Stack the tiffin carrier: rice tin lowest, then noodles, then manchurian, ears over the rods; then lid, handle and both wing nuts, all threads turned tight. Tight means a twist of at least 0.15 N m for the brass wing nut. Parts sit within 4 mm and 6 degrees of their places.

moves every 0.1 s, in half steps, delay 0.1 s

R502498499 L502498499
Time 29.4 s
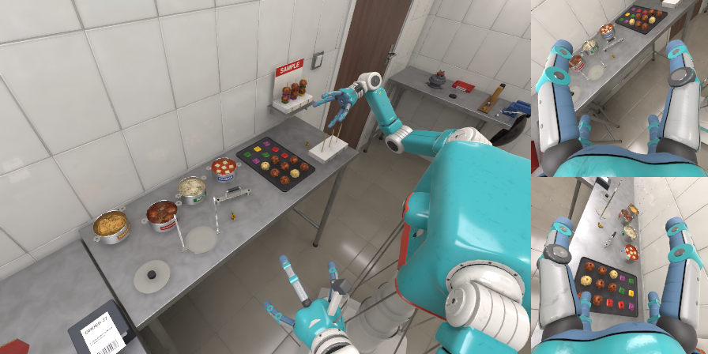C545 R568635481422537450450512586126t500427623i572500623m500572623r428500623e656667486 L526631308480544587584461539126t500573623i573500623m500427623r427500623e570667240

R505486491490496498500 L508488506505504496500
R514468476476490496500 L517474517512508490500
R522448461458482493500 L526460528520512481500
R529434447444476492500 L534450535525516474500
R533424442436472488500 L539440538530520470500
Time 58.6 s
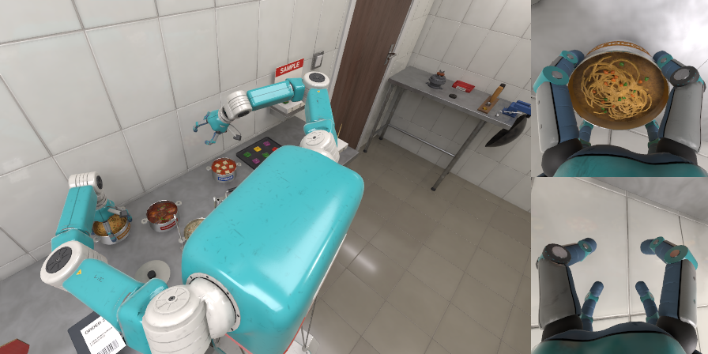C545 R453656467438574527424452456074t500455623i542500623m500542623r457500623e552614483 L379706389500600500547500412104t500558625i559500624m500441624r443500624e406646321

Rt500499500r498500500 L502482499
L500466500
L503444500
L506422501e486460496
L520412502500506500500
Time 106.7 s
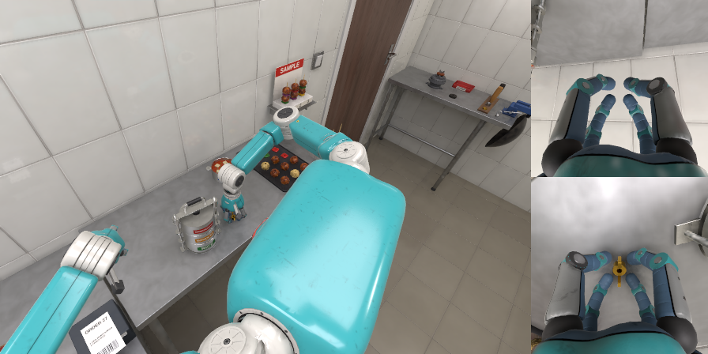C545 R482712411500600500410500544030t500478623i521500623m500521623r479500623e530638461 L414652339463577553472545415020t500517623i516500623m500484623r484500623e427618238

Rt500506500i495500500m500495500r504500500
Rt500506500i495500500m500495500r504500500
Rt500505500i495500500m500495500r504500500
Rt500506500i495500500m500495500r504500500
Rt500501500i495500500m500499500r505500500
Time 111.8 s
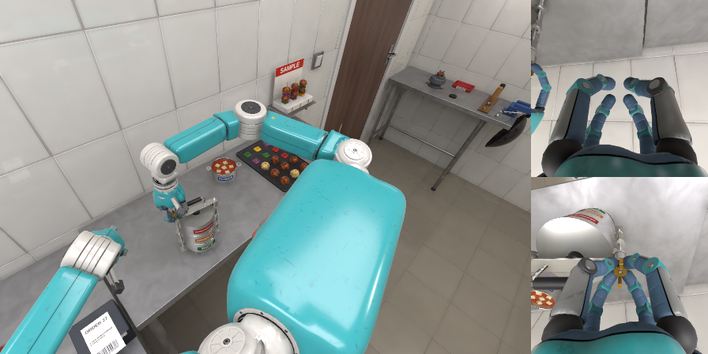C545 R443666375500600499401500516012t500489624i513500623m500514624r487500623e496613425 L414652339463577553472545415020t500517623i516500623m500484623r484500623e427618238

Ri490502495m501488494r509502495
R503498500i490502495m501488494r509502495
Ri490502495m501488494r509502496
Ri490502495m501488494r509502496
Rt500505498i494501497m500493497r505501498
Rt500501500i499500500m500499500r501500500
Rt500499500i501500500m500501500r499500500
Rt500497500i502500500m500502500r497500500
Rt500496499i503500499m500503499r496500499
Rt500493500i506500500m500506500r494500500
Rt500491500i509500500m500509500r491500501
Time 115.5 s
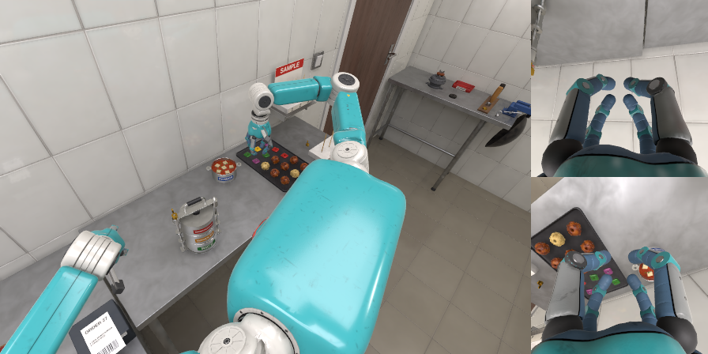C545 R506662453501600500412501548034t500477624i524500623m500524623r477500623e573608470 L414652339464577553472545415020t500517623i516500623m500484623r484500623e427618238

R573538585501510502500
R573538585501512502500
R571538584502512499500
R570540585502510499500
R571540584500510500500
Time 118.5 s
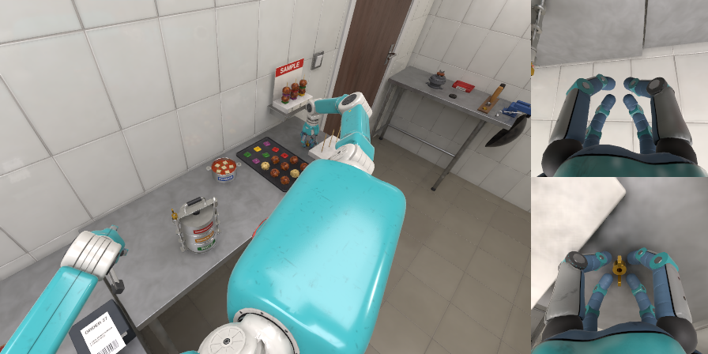C545 R568712529500600500431500572031t500478623i522500623m500522623r478500623e590625469 L414652339463577553472545415020t500517623i516500623m500484623r484500623e427618238

hold
R502500499
R502502499
R502498499
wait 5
Rt500503500i497500500m500497500r503500500
Rt500505500i495500500m500495500r505500500
Rt500505500r505500500
Rt500505500i495500500m500495500r505500500
Rt500505500i495500500m500495500r505500500
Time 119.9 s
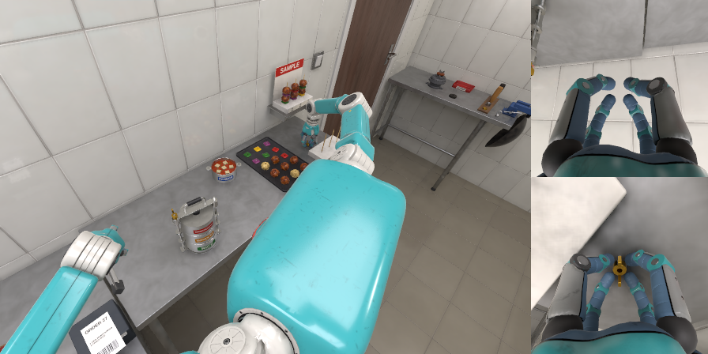C545 R568712529500600500431500572022t500483623i518500623m500518623r482500623e590625469 L414652339463577553472545415020t500517623i516500623m500484623r484500623e427618238

Rt500505500i495500500m500495500r505500500
Rt500505500i495500500m500495500r505500500
Rt500501500i499500500m500499500r506500500
Rt500503499i496500498m500495498r504500498
R502500499498500501500t500506496i490500495m500490495r509500495
R499498498t500508496i488500494m500488494r510500494
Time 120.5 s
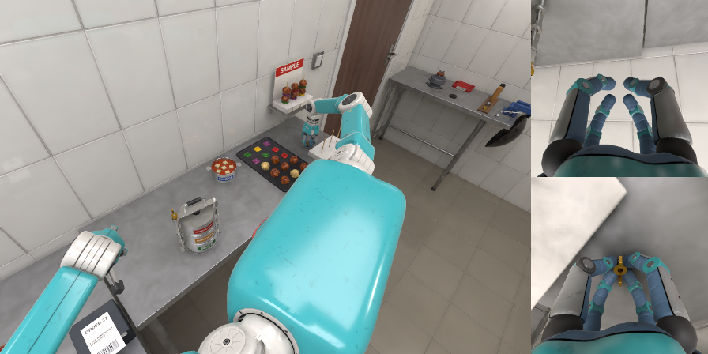C545 R568712529500600500431500572015t500486624i515500624m500514624r487500624e590625469 L414652339463577553472545415020t500517623i516500623m500484623r484500623e427618238

R500480500m500489494
R499460498r509500495
R489446483501498502500
R475440463500494500500
R459446441500492500500
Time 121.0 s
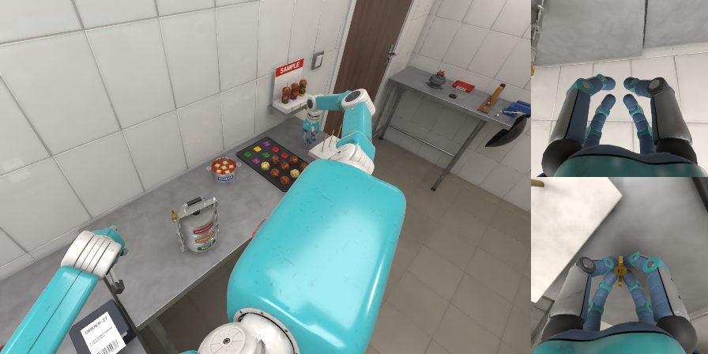C545 R566705528499600500430500572012t500488623i514500623m500513623r488500623e592620468 L414652339463577553472545415020t500517623i516500623m500484623r484500623e427618238

R444458422500490500500
R437464414500488500500
R437466414498488501500
R436466413498488501500
R436466413497488500500
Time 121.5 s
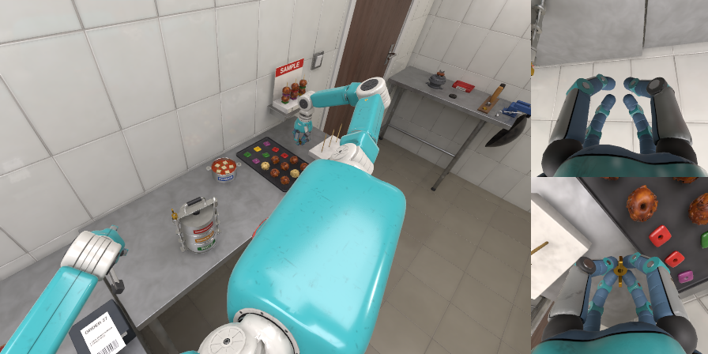C545 R552694508500600501424499565012t500488623i514500623m500513623r488500623e599607463 L414652339463577553472545415020t500517623i516500623m500484623r484500623e427618238

R437466414497488500500
R437466414498488501500m501490495r508500496
R435464414500488500500
R436466413500488500500
R436466413498488501500m501490495
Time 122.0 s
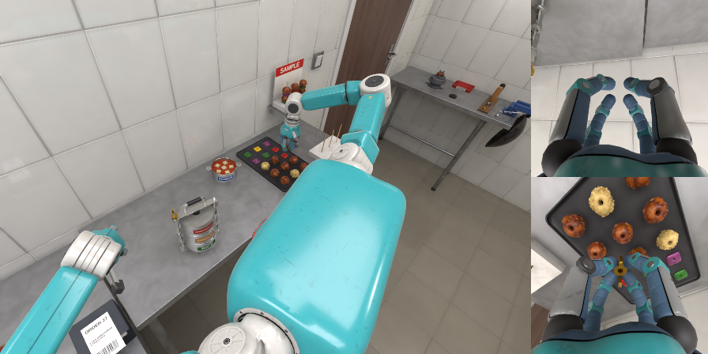C545 R535685484500600500417500556012t500488623i514500623m500513623r488500623e599605463 L414652339463577553472545415020t500517623i516500623m500484623r484500623e427618238

R437466414498488501500m501490495
R437466414500488500500m501490495e454510520
R437466414499488498500m502490495
R437464414497488500500m502490495
R437466414498490501500i488500494m502490495
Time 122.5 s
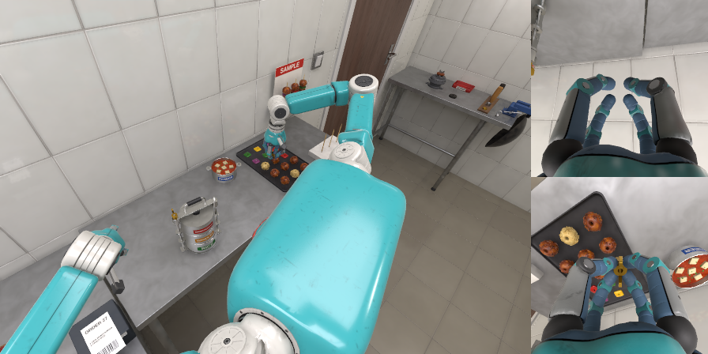C545 R518676460500600500411500546012t500488623i514500623m500513623r488500623e588608467 L414652339463576553472545415020t500517623i516500623m500484623r484500623e427618238

R437466414500490500500m502490495
R436464413500488500500m502490495 L503496500
R437466414498488501500i489500494m502490495 L513494515494500492500
R437466414498488501500m502490495e399500497 L528492534489502483500
R439466416500488500500m502490495 L539490551484504477500
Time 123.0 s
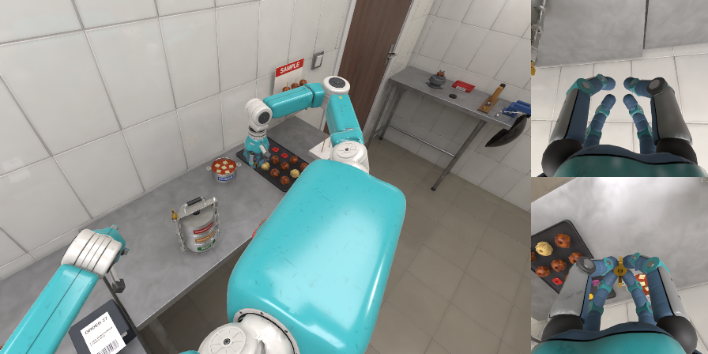C545 R500667436499600500407499536012t500488623i514500623m500513623r488500623e564612471 L415652340465578552473544415020t500517623i516500623m500484623r484500623e426618241

R437466414500488500500m502490495 L545488559480504472500
R437466414500488500500m502490495 L548486562479504471500
R437464414500488500500m502490495 L551486562479504471500
R439464413498488501500m502490495 L552486563479502471500
R442468416498488501500m502490495 L551486562479502471500
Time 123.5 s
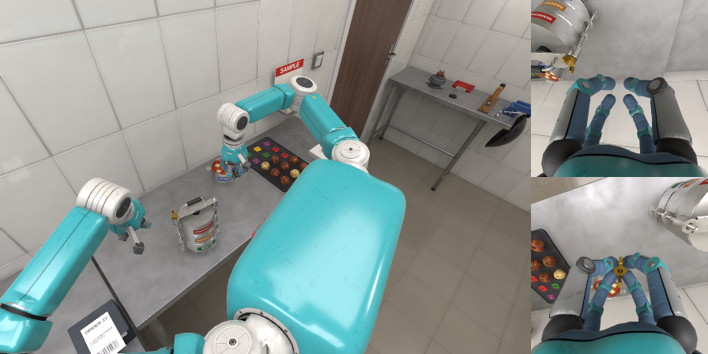C545 R483658413500600500403500525012t500488623i513500623m500513623r488500623e534610463 L427650356489592537480534408020t500517623i516500623m500484623r484500623e419616266

R448478427500490500500m502490495 L551486562479504471500
R456492437500492500500m502490495 L549486560480504470500
R474510462m502490495r508500496 L543488553483504476500
R491524486m502490495 L534490542486502480500
R502520499m502490495 L523494525493500488500
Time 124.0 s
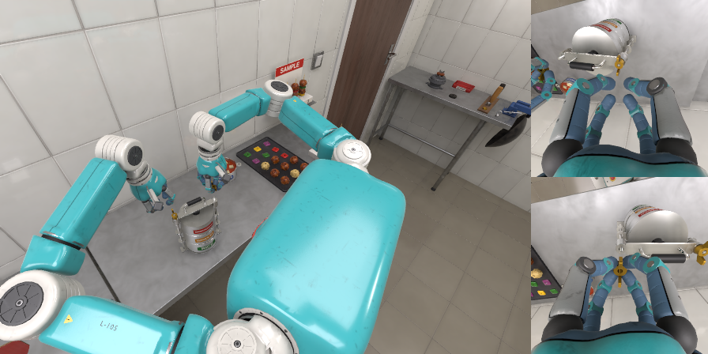C545 R470655395500600500401500517012t500488623i514500623m500513623r488500623e515609451 L440647372516597518484521403020t500517623i516500623m500484623r484500623e421614293

Rm502490495 L509496508
Rm502490495
Rm502490495
Rm502490495
R503498500m502490495
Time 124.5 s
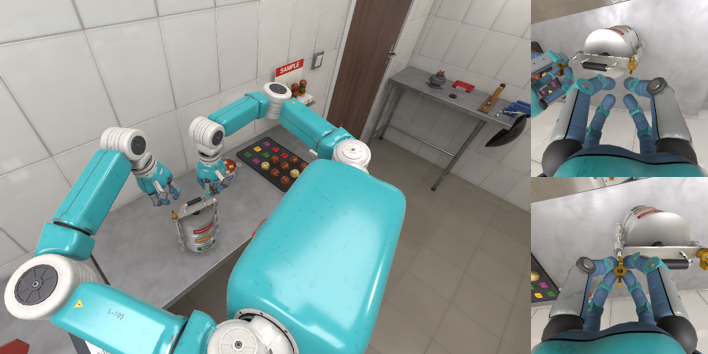C545 R470658394500600500401500517012t500488623i513500623m500513623r488500623e515611451 L443647375521597515485518403020t500517623i516500623m500484623r484500623e423614298

R503500497m502490495
R503504497m502490495
R503508500500498500500m502490495
R503508500m502490495
R503508500m502490495
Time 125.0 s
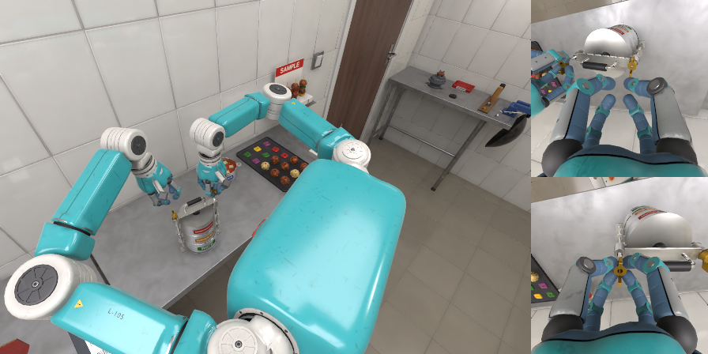C545 R470659395500600500401500517012t500488623i513500623m500513623r488500623e515612451 L443647375521597515486518403020t500517623i516500623m500484623r484500623e423614298

R503508497m502490495
R503508497m502490495
R502508499m502490495
R502508499m502490495e499500498
R502508499t501507496m502490495e499500498
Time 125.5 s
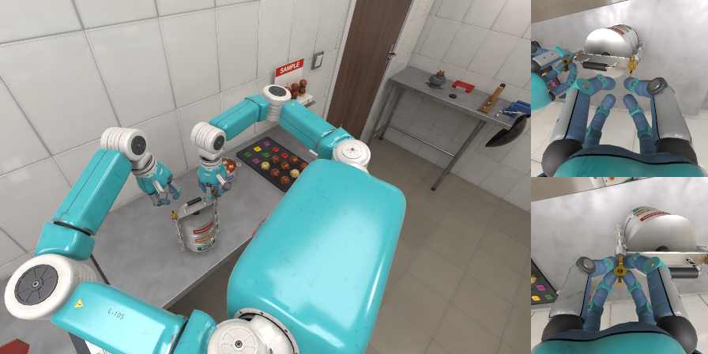C545 R470662395500600500401500516012t500488623i513500623m500513623r488500623e515614451 L443647375521597515486518403020t500517623i516500623m500484623r484500623e423614298

R503508500m502490495e500504500
R503508500m502490495
R502508499m502490495
R502508499m502490495
R502506499m502490495
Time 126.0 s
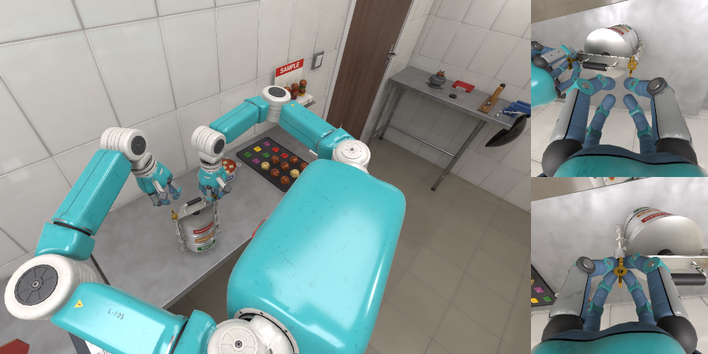C545 R470665395500600500401500516012t500488623i514500623m500514623r488500623e515614452 L443647375521597515486518403020t500517623i516500623m500484623r484500623e423615298

R503502500m502490495r507500497
R503496500m502490495
Rm502490495
Rm502490495
Rm502489495
Rm502490495
Rm503490495
R503498500t500504498i493500497m502494497r504500498
Rt500501500i499500500m500499500r501500500
Rt500499500i501500500m500501500r499500500
Rt500497500i502500500m500502500r497500500
hold
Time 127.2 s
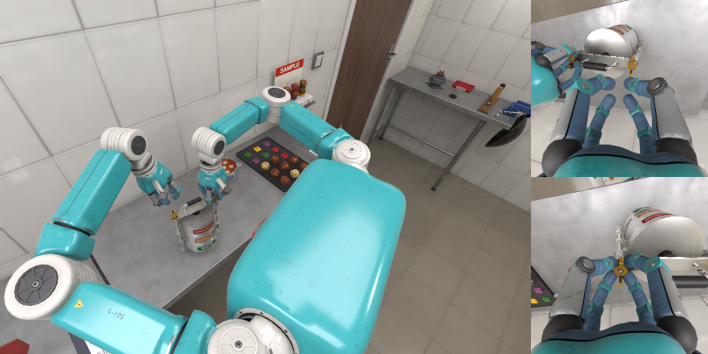C545 R470666395500600500401500516015t500487623i515500624m500515624r487500623e515615452 L443647375521597515486518403020t500517623i516500623m500484623r484500623e423615298

Rm500501500
Ri501500499
hold
R502492499498500504500 L503500497499494498500
R504480499490502516500 L502510493495478497500
R504468499482502525500i499500501r499500500 L501516492491462495500
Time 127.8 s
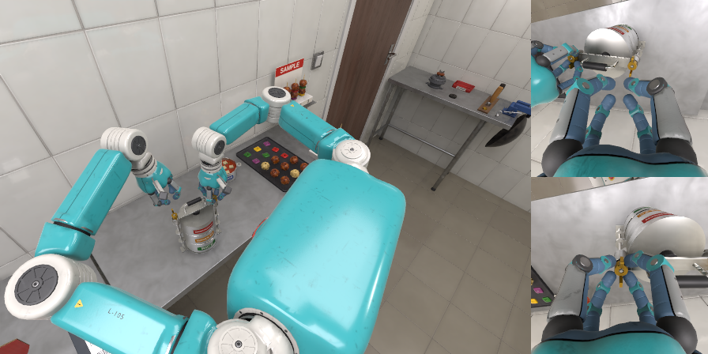C545 R470666395499600499401499516018t500485623i517500622m500516623r485500623e516615452 L443647375521597515487518402020t500517623i516500623m500484623r484500623e423615298

R506460501482500528500t500499500 L502514496489458493500
R503464500487482526500 L502510499491458492500
R502480499504438520500 L502508499492458494500
R502492499518402516500 L502508499491458495500
R502496499524388517500 L502508499491458492500
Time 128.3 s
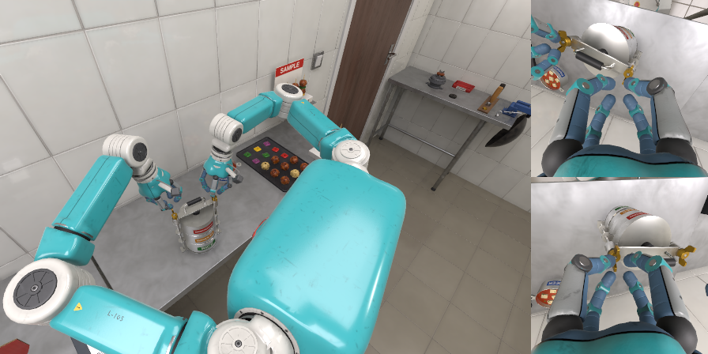C545 R470658395479597485402478497019t500484623i516500623m500516623r484500623e525615459 L443651374521597515525509404020t500517623i516500623m500484623r484500623e422616296

R502498499525386518500 L502508499491458492500
R502498499525386518500i501500500 L502510499491458495500
R502498499524386517500e500498500 L502510499491458495500
R502498499524386517500 L502508499491458492500
R502498499524386519500 L502508499491458492500
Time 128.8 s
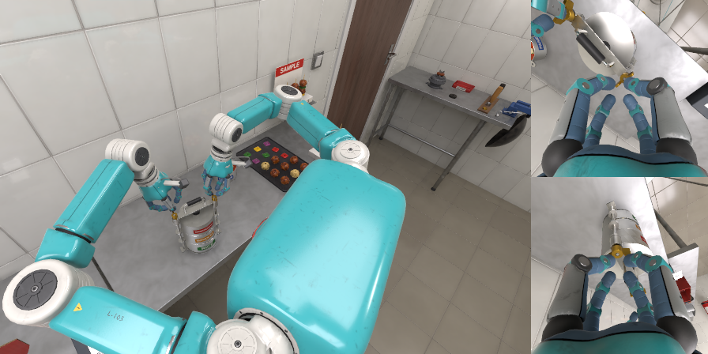C545 R470658395479597485461478411019t500484623i517500623m500516623r484500623e525616459 L443654374521597515562499421020t500517623i516500623m500484623r484500623e422616296

R502498499524386519500 L502508499492456494500
R503496500525386518500 L503508497492456494500e499492496
R502496499525386518500 L502508499491458492500e499496496
R502496499525386518500 L502508499489458493500
R502498499525386518500 L502508499491458495500
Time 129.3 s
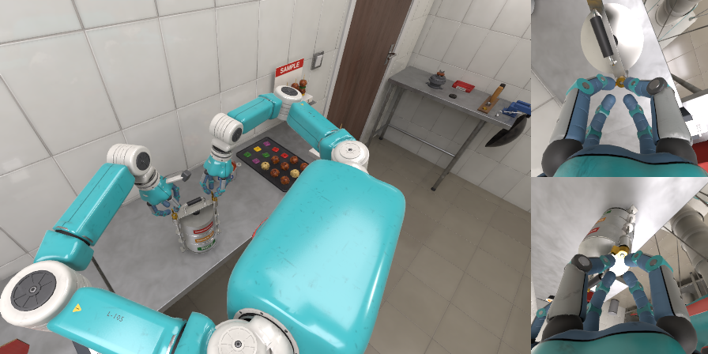C545 R470658395479597485563502422019t500484623i517500623m500516623r484500623e525617459 L443657374521597515587488453020t500517623i516500623m500484623r484500623e422616295

R503498497520404515500 L502506499493464495500
R503498497512448508500 L502502499
R502498499504484502500 L502500499499496498500
hold
hold
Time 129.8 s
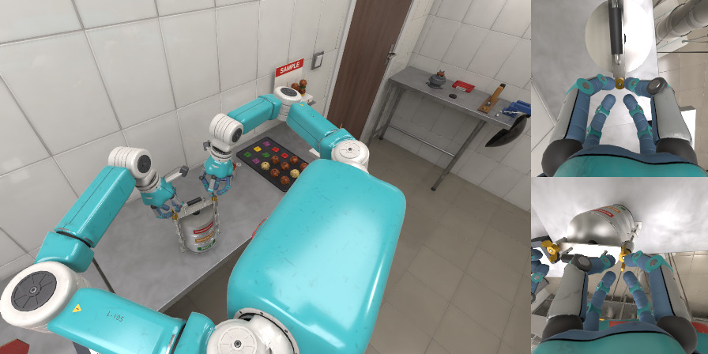C545 R470658395479597486596517479019t500484623i517500623m500516623r484500623e525618459 L443659374521597515596483476020t500517623i516500623m500484623r484500623e422617295

R502520499498504501500 L502520499501502502500
R502540499497514500500 L503542497503512503500
R502530499489546493500 L502532499509548508500
R502508499481582487500e501500502 L503508500519582513500
R503498497477602485500 L502496499524600517500e500508500
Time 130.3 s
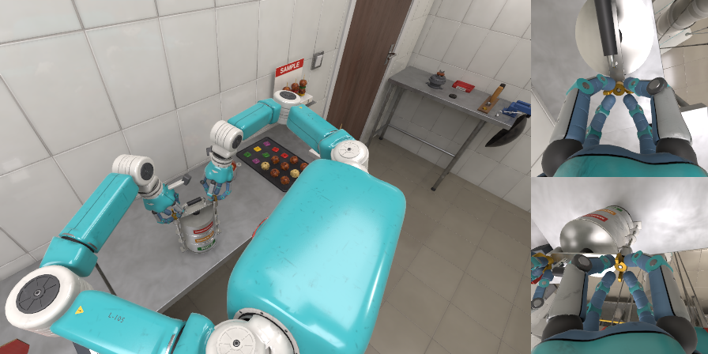C545 R470664395479597485592514463019t500484623i517500623m500516623r484500623e525621459 L443665374521597514591486460020t500517623i516500623m500484623r484500623e421621294

R502496499476608483500 L503496497522606518500
R502498499476610483500 L502498499522608518500
R502498499475610482500 L502500499524608519500
R502496499475610482500m500500499 L502496499525608518500
R502496499476610481500 L502496499524608517500e500506500
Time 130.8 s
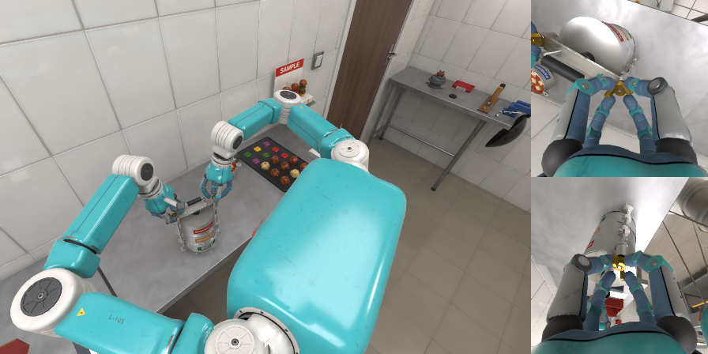C545 R470664395478596485518488402020t500483623i517500623m500517624r484500623e526621459 L443665374521597515517511402021t500517623i516500623m500483623r484500623e422623295

R502498499478610482500 L502498499522608518500
R502498499476610483500 L502496499524608519500t500499499
R502496499476610483500 L502496499524608519500
R502496499475610482500m500499500 L502498499524610519500e500502500
R502498499475610482500 L503498497524608517500m500502499
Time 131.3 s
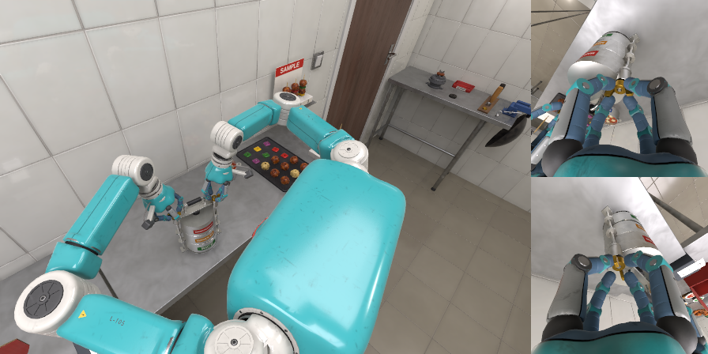C545 R470664395479597485424474440021t500483623i517500623m500517623r484500623e525623459 L443665374521597515425525439021t500517623i516500623m500483623r484500623e422626295

R503498500476612483500 L503496497524608517500
R503496497478610482500m500499500 L502496499524608519500
R503496497475610482500e499500498 L502498499524608519500t500500501
R502498499475610482500t500501501 L502498499524608519500e500500500
R502498499476610483500 L502498499525608518500m500501500
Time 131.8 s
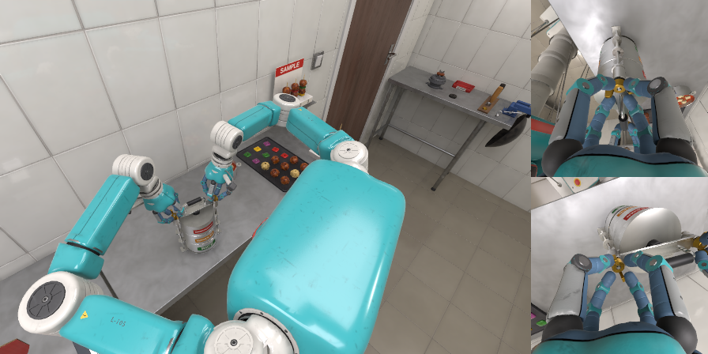C545 R470664394479597485410486541021t500483623i517500623m500517623r484500623e525624459 L443665374521597515409514538019t500516623i516500623m500483623r484500623e422627296

R502498499476610483500t500501500 L500496497524608517500
R502498499475610482500m500499500 L502494499521602516500
R502498499475610482500 L502474499515564511500
R502494499478604482500 L502456499504514505500
R502472499487564490500 L502464499489456493500t500500499
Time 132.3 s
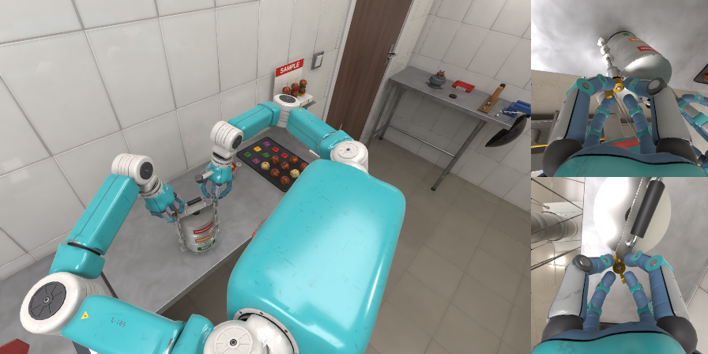C545 R470664395479596485490513599020t500483624i517500623m500517623r484500623e525625459 L443663374521597515472492596020t500517624i516500623m500483623r484500623e422627296

R502454499497514500500 L503484497480410485500m500499500
R502464499511456507500m500498499 L502496499476388481500m500499500e499488498
R502486499520410515500m500500499 L502498499476384481500
R502496499524390517500 L502498499475384482500
R503498500525386518500m500501500 L503498500475386482500
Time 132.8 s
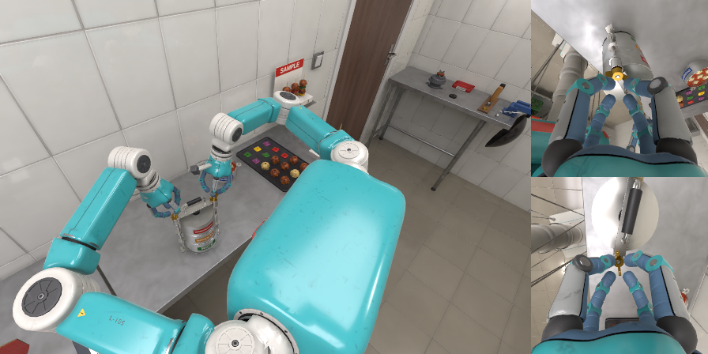C545 R470658394479596485484512598019t500484623i517500623m500516623r484500623e524622459 L443659374521597515413511548020t500517623i516500623m500483623r484500623e422623296

R502498499525384518500 L502496499476386481500
R502498499525384518500e501496502 L502496499476386481500e499486496
R502498499525384518500t500499500 L502498499474384480500
R503498500526386520500 L502498499474384480500
R503498500524386519500 L502498499475386482500
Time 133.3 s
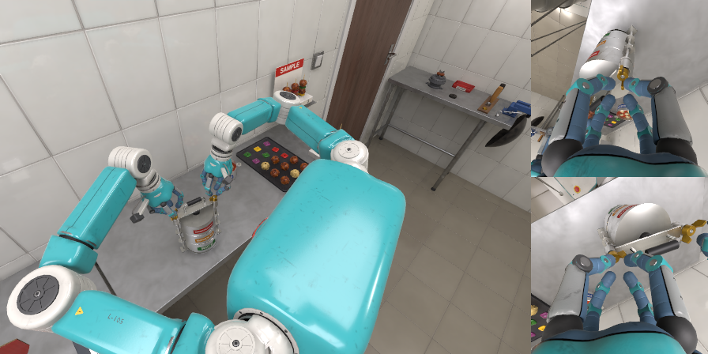C545 R470658394479597485406484531019t500484623i517500623m500516623r484500623e524621459 L443659374521597515421525443020t500517623i516500623m500483623r484500623e422620295

R502496499525384518500 L502496499476386481500e500486500
R502496499525384518500 L503496500476384481500
R502498499525384518500 L502496499475384482500
R502498499525386518500 L502498499475386482500
R502498499526386520500 L502498499476386481500e500482497
